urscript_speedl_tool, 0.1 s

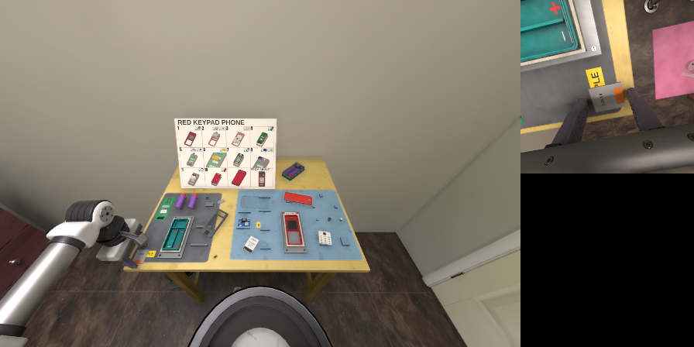R -390 567 229, 0 100 0, 2 0 -100, 54. Base. Head 0 43. Camera 585, 0 68 73, 100 0 0

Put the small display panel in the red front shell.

speedl(in_tool([-0.001, 0.001, 0.012, 0.00, 0.00, 0.00]), a=5)
rq_move(129)
set_base([0.000, 0.000, 0.00])
set_head([0.00, 0.00])
